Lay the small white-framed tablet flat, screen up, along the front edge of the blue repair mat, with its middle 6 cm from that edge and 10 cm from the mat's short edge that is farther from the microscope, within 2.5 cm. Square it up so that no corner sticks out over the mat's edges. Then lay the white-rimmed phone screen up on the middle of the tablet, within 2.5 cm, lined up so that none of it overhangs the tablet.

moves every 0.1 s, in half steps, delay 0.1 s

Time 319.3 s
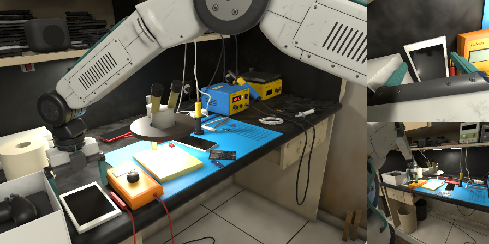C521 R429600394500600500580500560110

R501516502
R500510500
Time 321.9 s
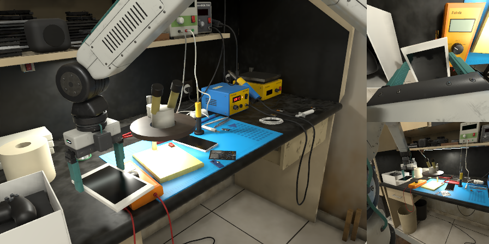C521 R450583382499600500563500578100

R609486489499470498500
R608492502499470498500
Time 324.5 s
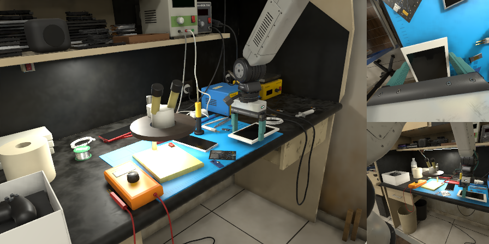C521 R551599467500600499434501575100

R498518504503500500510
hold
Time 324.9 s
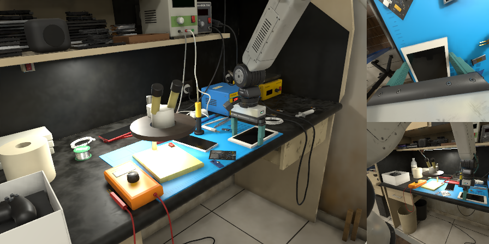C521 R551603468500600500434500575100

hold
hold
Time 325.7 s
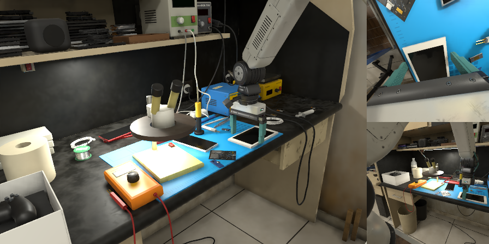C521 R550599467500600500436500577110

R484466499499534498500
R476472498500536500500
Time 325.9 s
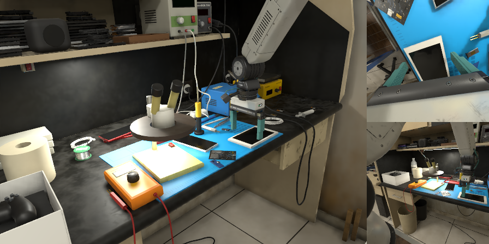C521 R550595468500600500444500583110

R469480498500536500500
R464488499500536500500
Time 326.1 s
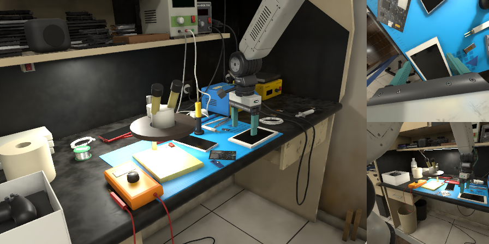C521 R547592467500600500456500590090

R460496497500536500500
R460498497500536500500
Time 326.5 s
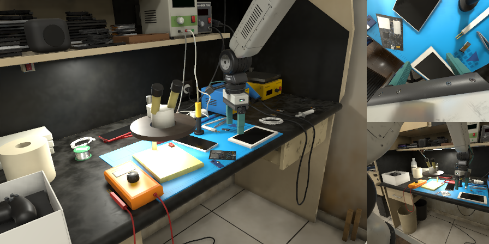C521 R539591467501600500482500598090

R460500497501534502500
R460500497501536502500
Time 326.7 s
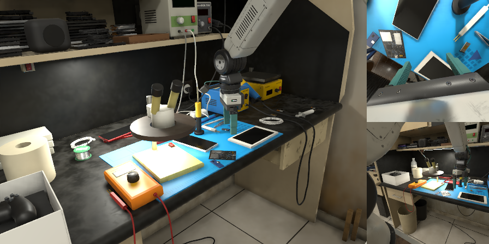C521 R534590466501600500496500600090

R463500497500536500500
R460500497500536500500
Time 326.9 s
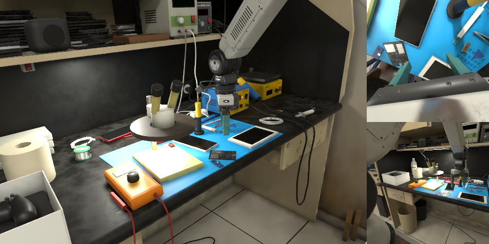C521 R530591466500600500510500600090

R460502497500536500500
R462502498498536501500
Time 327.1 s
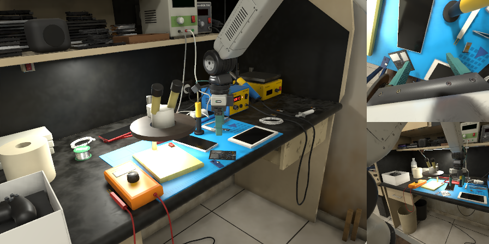C521 R526590466501600500523500597090

R462502498498536501500
R462504496500536500500
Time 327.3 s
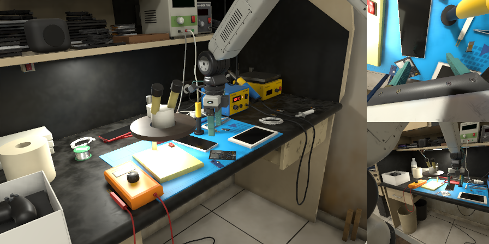C521 R521591466500600500537500593090

R462510496500536500500
R463512497501532502500
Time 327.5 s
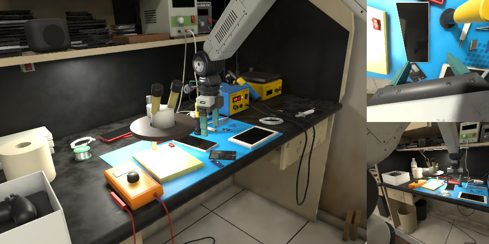C521 R517591465500600499549500587090

R472520499501524502500
R480524497500514500500
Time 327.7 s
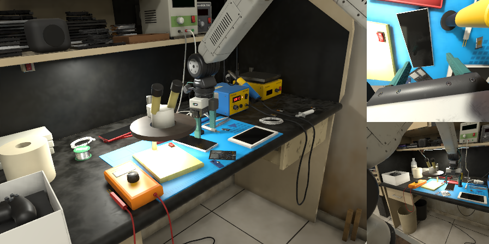C521 R513593465500600500560500580090

R490516500500506500500
hold
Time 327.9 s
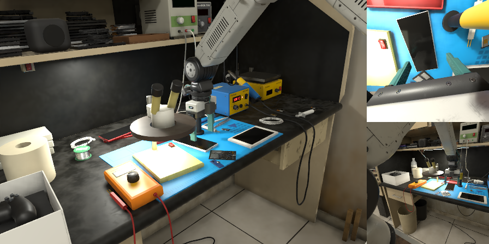C521 R511595465500600500565500576090

R500500500
hold
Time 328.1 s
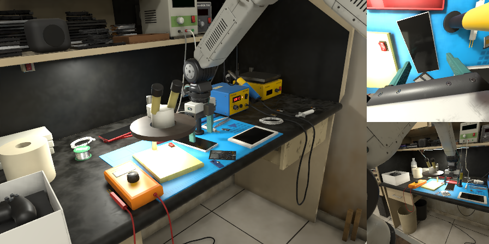C521 R510596465500600500565500576090

R500502500
R498510497
R495520494
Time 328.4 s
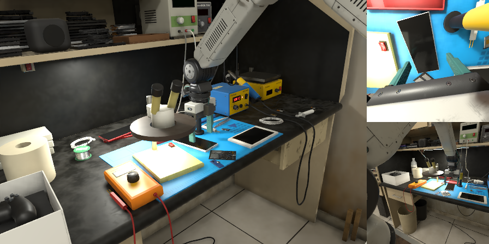C521 R510596465500600500565500576090

R496524495
R500522500
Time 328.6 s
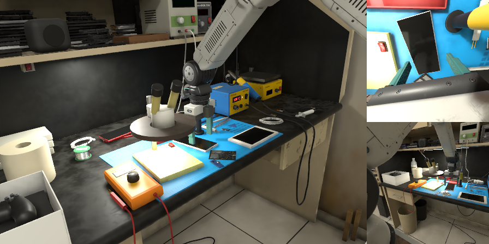C521 R510598464500600500565500576090

R500518500
R500514500
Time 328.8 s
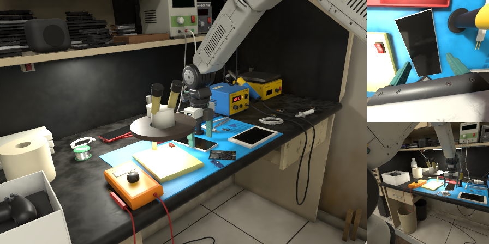C521 R510601464500600500565500576090

R500508500
hold
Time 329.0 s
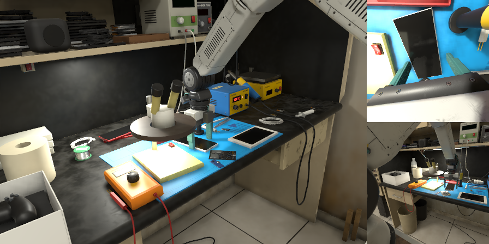C521 R510602464500600500565500576090

hold
R500498500500500500470
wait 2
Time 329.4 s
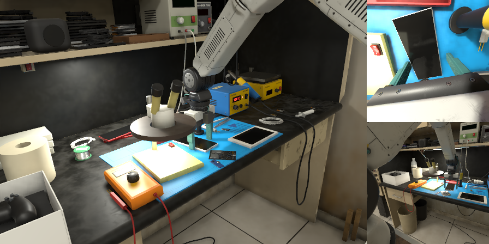C521 R510603464500600500565500576090

hold
hold
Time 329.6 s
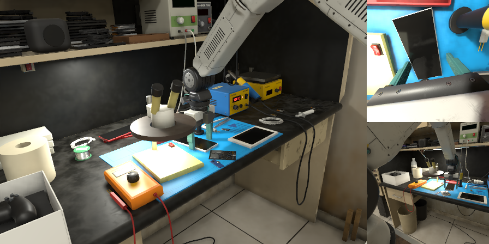C521 R510603464500600500565500576079

hold
R500492500
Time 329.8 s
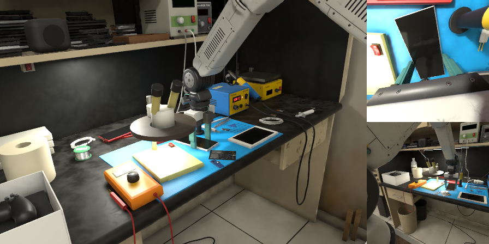C521 R510603464500600500565500576072

R500480500
R501466502
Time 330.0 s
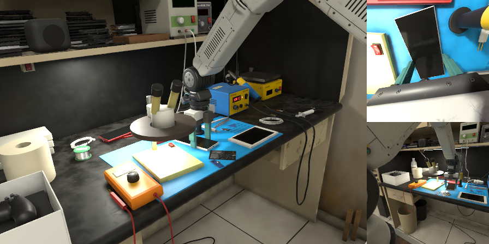C521 R510602464500600500565500576072

R502458503
R502464503
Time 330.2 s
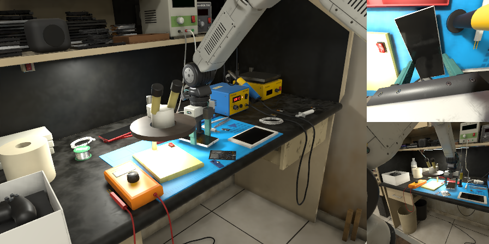C521 R510598464500600500565500576072

R501480502
hold
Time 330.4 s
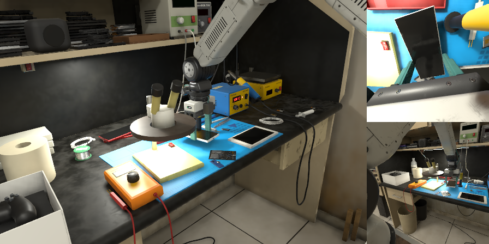C521 R510594465500600500565500576072

hold
hold
R512482496500492500500
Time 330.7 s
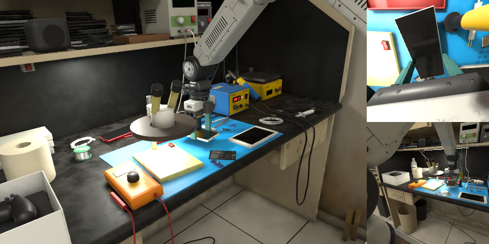C521 R510594465500600500565500576072

R524464492500484500500
R534458492500474500500
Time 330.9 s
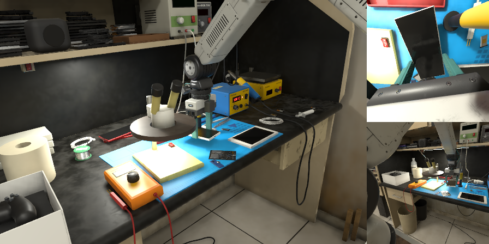C521 R512592464500600500562500578072

R541464495500466500500
R546472501500462500500
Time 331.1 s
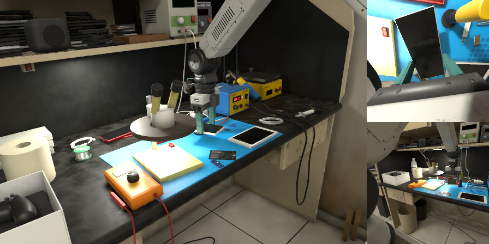C521 R516588463500600500553500585072

R550480508500462500500
R551490512500464500500
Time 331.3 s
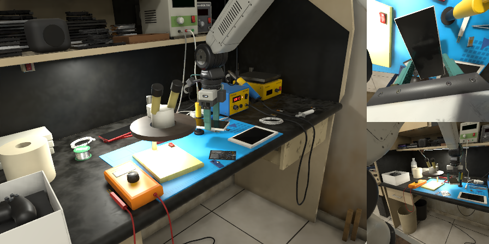C521 R521585464500600500540500592072

R552498514500464500500
R552506516500462500500
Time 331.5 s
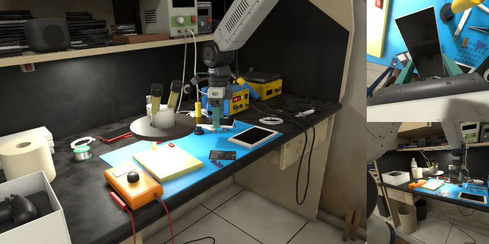C521 R527584465500600500527500596072

R553508518500462500500
R550510520502464499500
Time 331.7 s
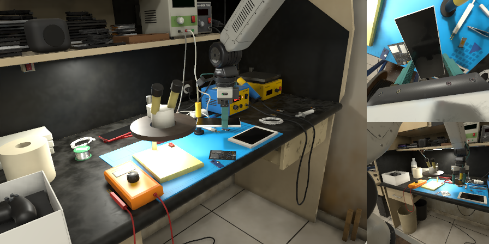C521 R533585467500600499512501599072

R548512522502464499500
R550514520500462500500
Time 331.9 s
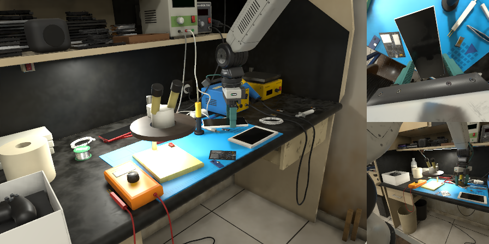C521 R538586469500600500498500600072

R549514519500462500500
R549514519500464500500
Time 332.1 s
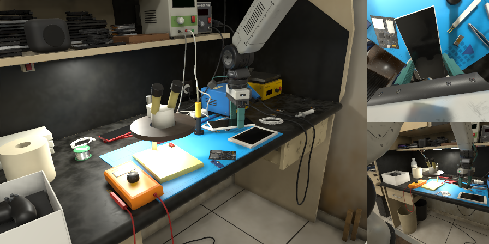C521 R544588471500600500483500599072

R549512519500464500500
R551510519500462500500
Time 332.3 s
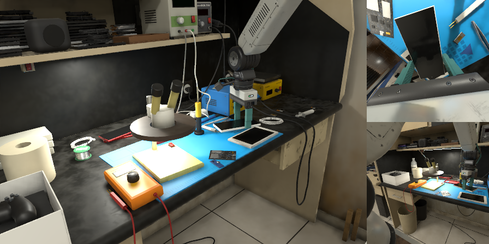C521 R549590474500600500470500595072

R550512518500462500500
R548518514500464500500
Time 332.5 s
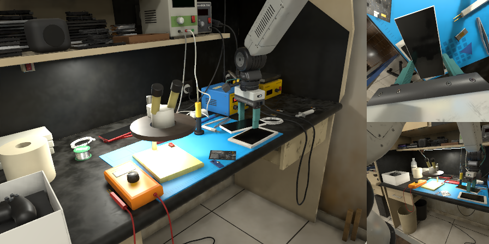C521 R555591476500600500456500590072

R541526512500466500500
R528534507500474500500
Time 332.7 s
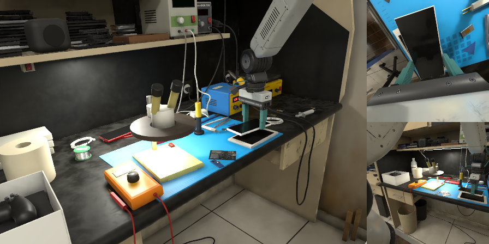C521 R560594477500600500444500583072

R514536502500486500500
R504528499502494499500
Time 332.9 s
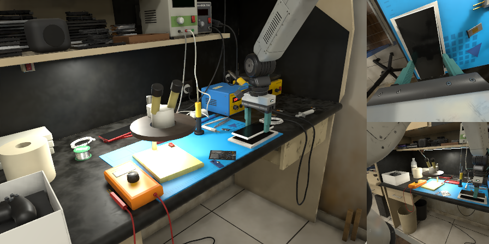C521 R562598478500600500437500578072

R500516500500498500518
hold
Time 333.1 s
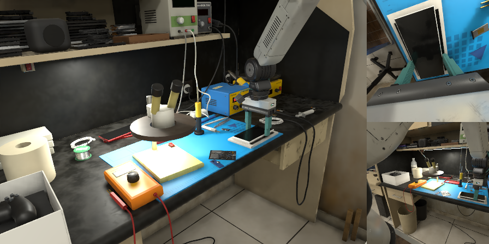C521 R563600478501600500436500577072

hold
R500502500500500500500
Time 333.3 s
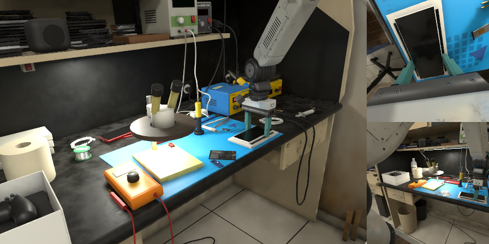C521 R562601478500600500436500577072

hold
hold
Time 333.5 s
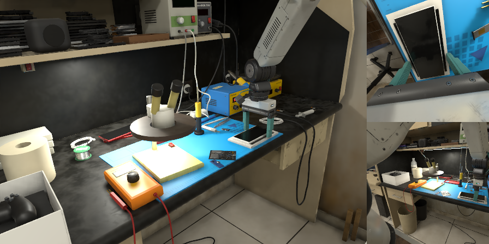C521 R562601478500600500436500577090

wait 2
R502480499
R502456499
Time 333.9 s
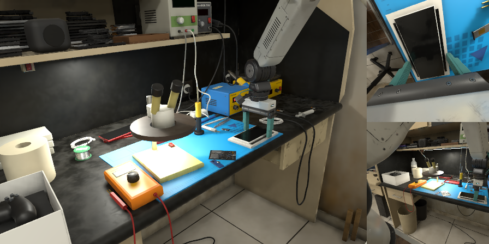C521 R562601478500600500436500577090

R504432495
R507418490
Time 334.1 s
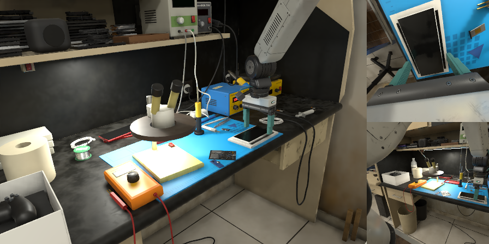C521 R563596478500600500436500577090

R519410479
R529412469
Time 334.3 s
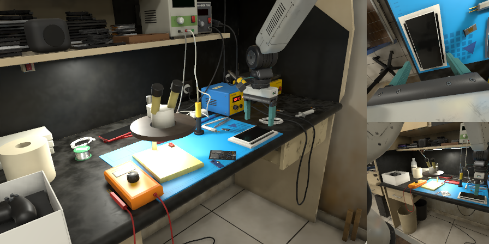C521 R563587477500600500436500577090

R530428466
R526450471
